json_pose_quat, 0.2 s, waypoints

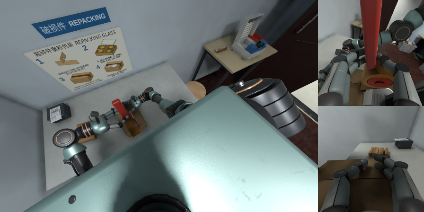R 486 25 141, 0 99 -13, 100 0 0, 13, tips 0 -15 145, 12 14 146, -12 15 147. L 358 5 326, 0 -96 -27, -98 -6 19, 16, tips 0 17 145, 12 -16 146, -12 -15 146. Base. Camera 104 -33 821, 37 -24 -90, -54 -84 0
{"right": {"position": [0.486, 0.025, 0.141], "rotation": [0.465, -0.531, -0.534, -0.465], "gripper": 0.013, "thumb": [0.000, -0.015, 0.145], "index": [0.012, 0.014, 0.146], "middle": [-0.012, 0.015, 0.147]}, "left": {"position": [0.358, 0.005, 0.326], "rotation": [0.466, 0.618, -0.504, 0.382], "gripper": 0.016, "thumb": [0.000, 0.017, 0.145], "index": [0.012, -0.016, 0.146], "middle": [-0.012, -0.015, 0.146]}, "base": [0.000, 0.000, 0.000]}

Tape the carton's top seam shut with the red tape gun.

{"right": {"position": [0.486, 0.023, 0.139], "rotation": [0.465, -0.533, -0.533, -0.464], "thumb": [0.000, -0.016, 0.145], "index": [0.012, 0.014, 0.147], "middle": [-0.012, 0.016, 0.146]}, "left": {"position": [0.359, 0.006, 0.319], "rotation": [0.466, 0.621, -0.504, 0.379], "gripper": 0.001, "thumb": [0.000, -0.006, 0.134], "index": [0.012, 0.004, 0.137], "middle": [-0.012, -0.001, 0.141]}}
